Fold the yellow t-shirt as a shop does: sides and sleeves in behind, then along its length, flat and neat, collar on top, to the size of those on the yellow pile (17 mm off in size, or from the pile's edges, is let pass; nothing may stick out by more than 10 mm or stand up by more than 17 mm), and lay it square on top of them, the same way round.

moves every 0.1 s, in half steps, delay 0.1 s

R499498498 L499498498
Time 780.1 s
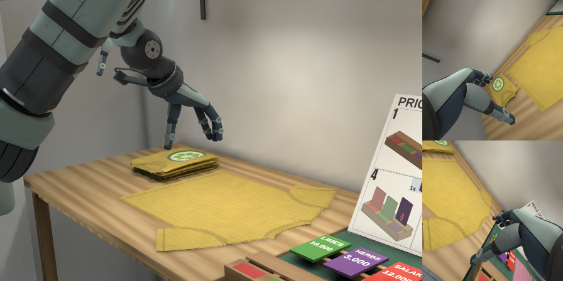C514 R483559506500600499580501560081t513490603i518589604m503590605r489590602e468483430 L440534591499600500420499440080t513510603i518411604m503411605r489410602e353483570

B504500500
B515500500
B528500500
R506504504 B537500500
L508506506 B539500500
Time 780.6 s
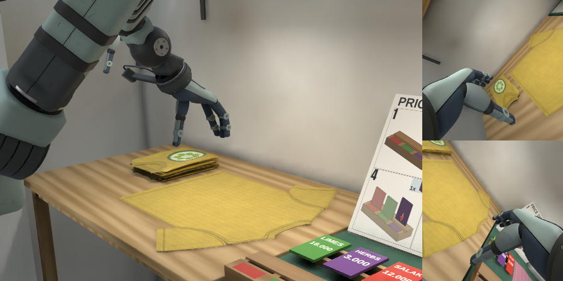C514 R489559510500600499580500560081t513490603i518589604m503590605r489590602e473483434 L446533595500600500420500440080t513510603i518411604m503411605r489410602e359483574

B533500500
B522500500
hold
hold
hold
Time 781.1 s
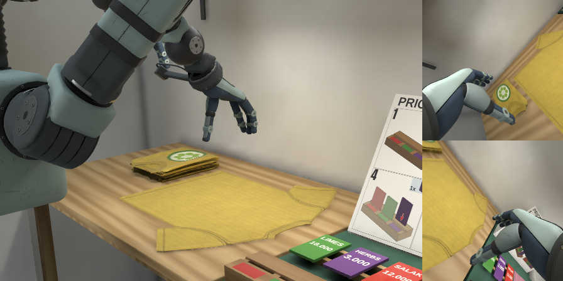C514 R500560519499600499580501560081t513490603i518589604m503590605r489590602e484483443 L457534603499600500420499440080t513510603i518411604m503411605r489410602e369483583

hold
hold
hold
hold
hold
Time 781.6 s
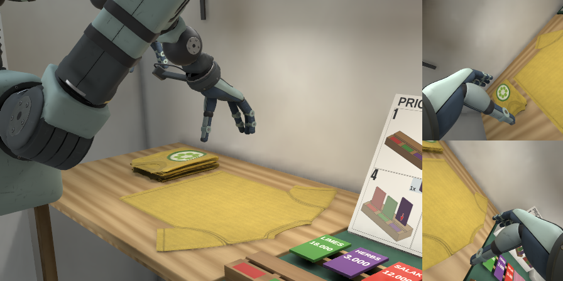C514 R500560519499600499580501560081t513490603i518589604m503590605r489590602e484483443 L457534603499600500420499440080t513510603i518411604m503411605r489410602e370483583

hold
hold
R497504499500502500500t500502501i500498501m500498500r500498500 L499506498t500498501i500502501m500502500r500503500
R496508499t500506501i500494501m500494500r500494500 L499512496t500495501i500506501m500506500r500506500
R490512497500504500500t500509501i500491501m500491500r500491500 L494520496t500491501i500509501m500509500r500509500
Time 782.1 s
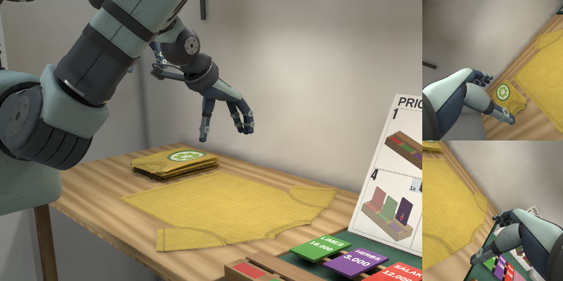C514 R499560518500600499580501560081t513491604i518588605m503589605r489589602e484483443 L456535602499600500420499440080t513509604i518412605m503411605r489411602e369483583

R484518495500508500500t500510500i500490500m500489500r500489500 L490528491t500489500i500510500m500511500r500510500
R480524496500510500500t500511500i500490500m500489500r500489500 L488538489t500489500i500510500m500511500r500511500
R476528498500512500500t500511500i500490500m500489500r500489500 L488548489t500489500i500510500m500511500r500511500
R473534496500514500500t500511500i500489500m500489500r500489500 L487556487500502500500t500489500i500511500m500511500r500511500
R473538494500516500500t500506500i500497500m500499500r500495500 L487560486t500494500i500503500m500501500r500505500
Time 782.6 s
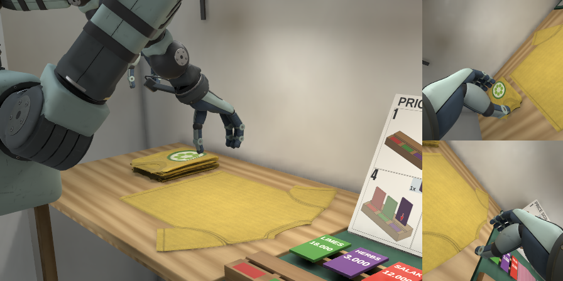C514 R494566518499600499585501552054t513506604i518572605m503573605r490573602e483482449 L454545600499600500420499440054t513494604i518428605m503427605r490427602e367486586

R468540494502518499500t501518498i500491499m500496499r500495500 L484564484t501482498i500509499m500504499r500505500
R466544493502518499500t500501500i500499500m500498500r500499500 L483570482t500499500i500501500m500502500r500501500
R466546493500518500500t500501500i500498500m500499500r500498500 L483572482t500499500i500502500m500501500r500503500
R466548494500520500500i500501500m500497500 L483574482500502500500i500499500m500503500
R466546494500520500500t500498500 L482576483t500502500e508532525
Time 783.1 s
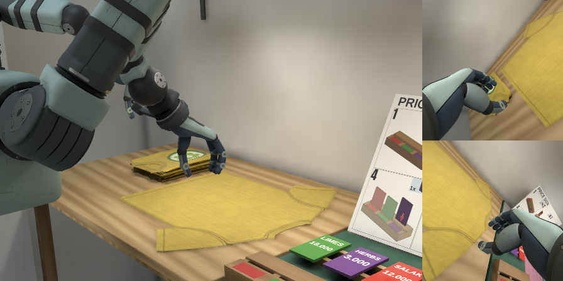C514 R486578516500600500593500537040t513514604i518566605m503568605r490567602e479481465 L450564596499600500419499441040t513486604i518434605m503432605r490433602e367492591

R464546493500518500500r500499500 L483574482e513534525
R464546493500518500500 L483572482
R468544492500518500500 L483570482502502499500
R470542493503518501500e481532561 L485568482
R470538493503518501500e483534554 L486562484
